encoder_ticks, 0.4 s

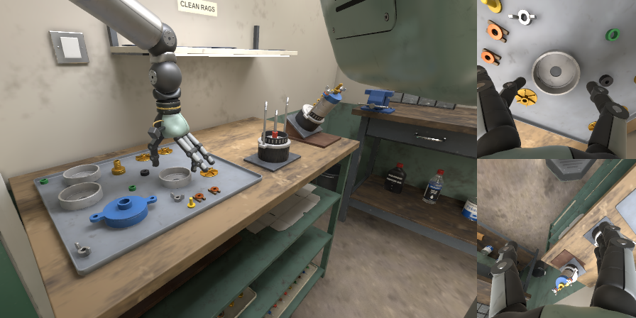R joints 140 36 -123 120 -70 34 79, 449 -183 362, 0 0 -100, 0 100 0, 126, tips 0 -75 145, 23 74 147, 0 74 147, -23 74 147. L joints 94 63 -121 104 -63 -5 23, 455 385 58, -1 0 -100, 28 96 0, 101, tips 0 60 145, 23 -103 129, 0 -58 146, -23 -102 129. Torso joints 830. Base. Camera -153 219 343, 92 -2 -40, -2 -100 2
3645,2458,653,3416,1251,2432,2943,126,0,-75,145,23,74,147,0,74,147,-23,74,147,3116,2764,671,3234,1333,1993,2313,101,0,60,145,23,-103,129,0,-58,146,-23,-102,129,830,0,0,2048

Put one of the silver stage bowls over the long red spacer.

3645,2458,653,3416,1251,2432,2942,126,0,-75,145,23,74,147,0,74,147,-23,74,147,3076,2751,666,3215,1370,1976,2306,101,0,61,145,23,-102,130,0,-58,146,-23,-102,130,830,0,0,2048
